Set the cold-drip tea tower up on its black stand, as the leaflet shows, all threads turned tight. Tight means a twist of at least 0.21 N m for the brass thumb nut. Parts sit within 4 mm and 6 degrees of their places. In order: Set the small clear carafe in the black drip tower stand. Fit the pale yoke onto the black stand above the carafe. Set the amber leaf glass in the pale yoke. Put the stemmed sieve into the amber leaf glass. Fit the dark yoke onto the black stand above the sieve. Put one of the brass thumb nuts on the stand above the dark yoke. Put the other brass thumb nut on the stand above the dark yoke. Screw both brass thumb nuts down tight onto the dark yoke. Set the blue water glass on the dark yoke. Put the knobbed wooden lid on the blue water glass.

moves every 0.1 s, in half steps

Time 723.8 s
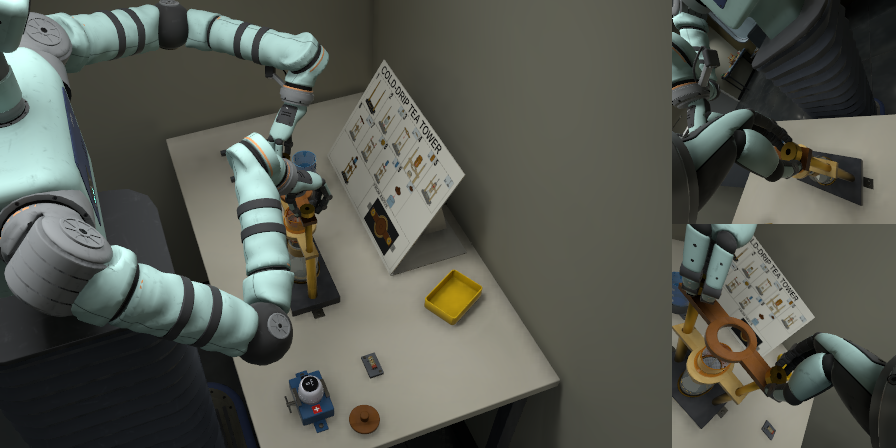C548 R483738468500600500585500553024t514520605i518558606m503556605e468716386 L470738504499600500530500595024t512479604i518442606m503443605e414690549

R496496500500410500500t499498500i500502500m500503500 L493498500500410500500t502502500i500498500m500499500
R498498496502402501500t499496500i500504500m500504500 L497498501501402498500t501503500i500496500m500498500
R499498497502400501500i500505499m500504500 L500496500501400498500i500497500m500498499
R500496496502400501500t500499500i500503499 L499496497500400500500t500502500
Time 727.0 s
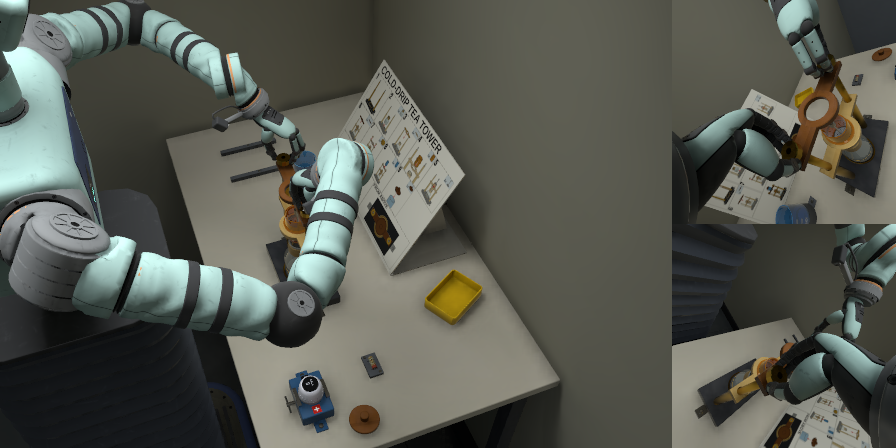C548 R483738468500600499437501578020t513523604i518557605m503556605e480699382 L470738504499600501402499518020t512477604i517443606m503445605e393694558

R497498498503596499500 L494498498497596501500i500516495e494470513
R497496498503596499500e489516455 L496498500497596501500
R498498499500596500500t501518494i500487496 L496496500499596502500
R498498499500596500500e487522494 L494496498499596502500
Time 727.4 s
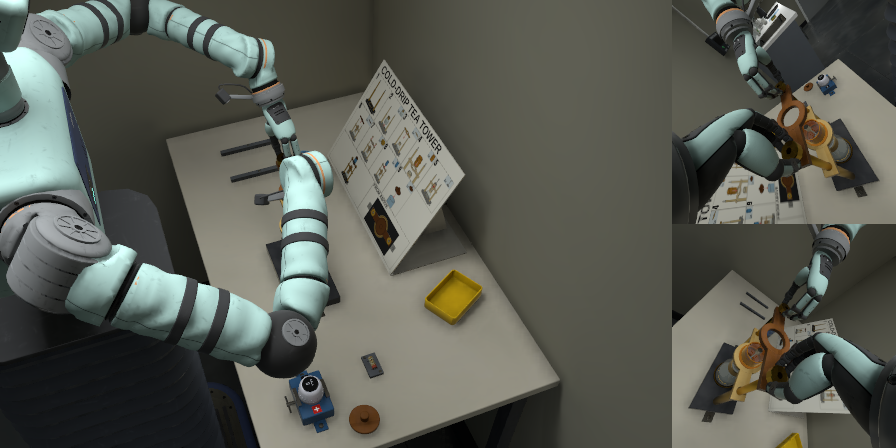C548 R483738468500600499513501599020t513524604i518557606m503556605e478702373 L470738504500600501445499584020t512477604i519443606m503445605e395689560

R498496499500596500500 L494498498499598502500
R497498501500596500500 L493496500499598502500
R497498501501596498500e480534549 L493496500499598502500
R497496501501598498500 L494496501499598502500
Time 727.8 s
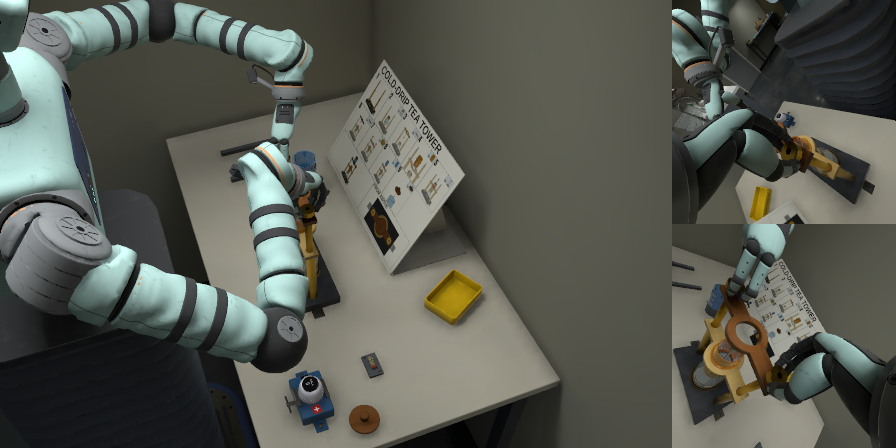C548 R483738468500600500575500566020t513523604i519556605m503555605e474708378 L470738504500600500515500599020t511477604i519444606m503445605e407689554

R499496502500598500500 L494496501501598503500
R500496500500574500500 L494496501502576501500
R498496499499536497500 L494496501502536501500t506484495i499514495
L493496503502510501500
